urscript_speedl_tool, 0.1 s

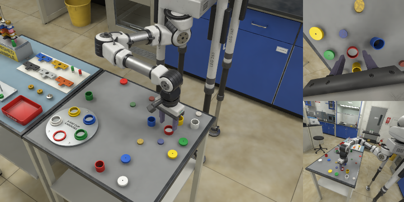R 67 926 848, 0 100 0, -74 0 68, 54. Base. Camera 972, 0 69 73, 100 0 0

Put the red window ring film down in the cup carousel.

speedl(in_tool([0.000, 0.000, 0.000, 0.00, 0.00, 0.00]), a=5)
rq_move(131)
set_base([0.000, 0.000, 0.00])
